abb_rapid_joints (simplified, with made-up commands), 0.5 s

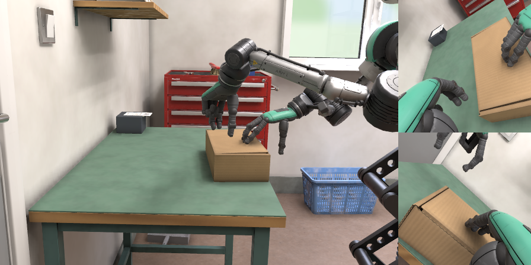R joints 39 22 -59 116 -4 -74 51, 487 37 857, 31 7 -95, 91 26 32, 96, tips 15 -12 123, 21 106 124, 4 107 125, -12 107 122, -28 104 102. L joints 68 40 -44 76 83 -78 -38, 607 199 942, 1 0 -100, -48 87 0, 70, tips 15 -4 124, 24 -89 125, 6 -89 125, -10 -41 66, -22 -39 60. Torso joints 235. Base. Camera 564 1176 1152, 11 -97 -22, -99 -11 2
T_ROB_R: MoveAbsJ [38.7,22.4,-59.2,116.3,-3.6,-74.3,51.2], v10, fine, tool0;
T_ROB_R: g_MoveTo 96.0;
T_ROB_R: Set_thumb [14.7,-12.0,123.0];
T_ROB_R: Set_index [20.8,105.8,124.2];
T_ROB_R: Set_middle [4.2,106.7,124.9];
T_ROB_R: Set_ring [-12.3,107.1,121.7];
T_ROB_R: Set_little [-27.9,104.0,102.4];
T_ROB_L: MoveAbsJ [67.9,39.8,-43.8,75.8,83.2,-77.7,-38.0], v10, fine, tool0;
T_ROB_L: g_MoveTo 69.8;
T_ROB_L: Set_thumb [14.9,-4.4,124.3];
T_ROB_L: Set_index [23.7,-89.3,124.9];
T_ROB_L: Set_middle [6.4,-89.0,125.3];
T_ROB_L: Set_ring [-9.7,-40.7,66.0];
T_ROB_L: Set_little [-21.6,-39.1,59.6];
Set_torso [235.0];
Set_base [0.0,0.0,0.0];

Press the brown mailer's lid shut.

T_ROB_R: MoveAbsJ [38.1,22.5,-59.5,115.3,-3.9,-73.4,51.4], v20, fine, tool0;
T_ROB_R: Set_thumb [14.7,-11.6,122.9];
T_ROB_R: Set_index [21.1,105.5,124.3];
T_ROB_R: Set_middle [3.9,106.0,125.3];
T_ROB_R: Set_ring [-12.2,106.3,121.6];
T_ROB_R: Set_little [-27.9,104.2,102.4];
T_ROB_L: MoveAbsJ [68.0,39.7,-43.8,75.6,83.2,-77.9,-38.1], v10, fine, tool0;
T_ROB_L: g_MoveTo 70.1;
T_ROB_L: Set_thumb [15.0,-3.8,124.2];
T_ROB_L: Set_index [23.7,-88.6,124.8];
T_ROB_L: Set_middle [6.4,-89.2,125.3];
T_ROB_L: Set_ring [-9.7,-40.9,66.2];
T_ROB_L: Set_little [-21.4,-39.1,59.6];
Set_base [0.1,-0.1,0.0];
